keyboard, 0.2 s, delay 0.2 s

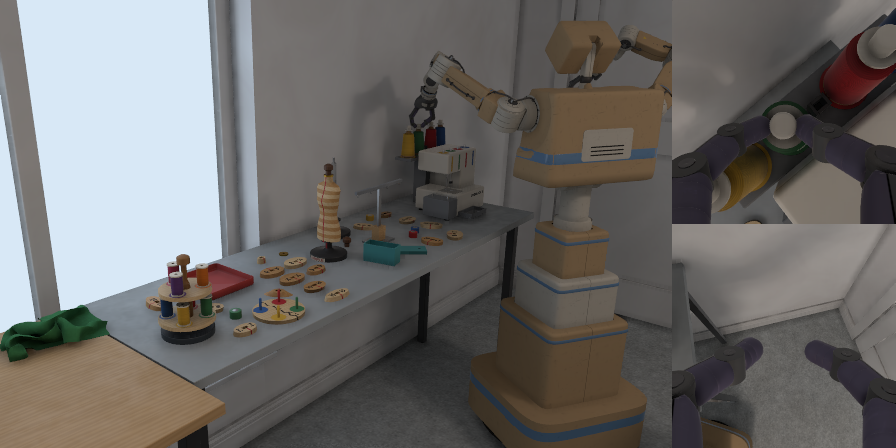R 987 241 2651, -38 71 59, 84 1 54, 28, tips 0 -23 146, 0 22 147. L 344 378 2586, -14 85 51, 98 4 19, 14, tips 0 15 144, 0 -16 147. Base. Camera 721, 0 30 95, 100 0 0

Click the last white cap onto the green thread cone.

L> r2 x14
